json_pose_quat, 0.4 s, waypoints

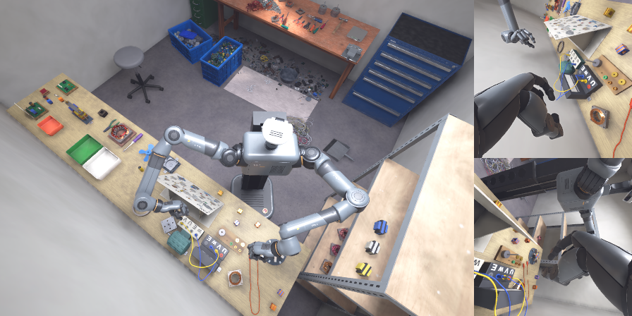R 377 -444 360, 54 43 -73, -54 84 9, 6, tips 24 32 124, 25 68 125, 6 40 64, -13 38 60. L 563 -73 338, 50 -25 -83, 40 91 -3, 16, tips 17 -23 108, 26 -66 109, 6 -44 75, -13 -41 67. Base. Camera 590 -193 1517, -43 2 -90, -1 100 2
{"right": {"position": [0.377, -0.444, 0.360], "rotation": [0.340, -0.246, 0.896, 0.145], "gripper": 0.006, "thumb": [0.024, 0.032, 0.124], "index": [0.025, 0.068, 0.125], "middle": [0.006, 0.040, 0.064], "ring": [-0.013, 0.038, 0.060]}, "left": {"position": [0.563, -0.073, 0.338], "rotation": [0.284, 0.193, 0.936, -0.076], "gripper": 0.016, "thumb": [0.017, -0.023, 0.108], "index": [0.026, -0.066, 0.109], "middle": [0.006, -0.044, 0.075], "ring": [-0.013, -0.041, 0.067]}, "base": [0.000, 0.000, 0.000]}

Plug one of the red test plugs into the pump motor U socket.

{"right": {"position": [0.400, -0.380, 0.382], "rotation": [0.326, -0.254, 0.898, 0.152], "thumb": [0.023, 0.031, 0.124]}, "left": {"position": [0.563, -0.036, 0.283], "rotation": [0.246, 0.085, 0.965, 0.017], "gripper": 0.013, "thumb": [0.018, -0.027, 0.108], "index": [0.026, -0.065, 0.109], "middle": [0.006, -0.044, 0.076], "ring": [-0.013, -0.040, 0.067]}}
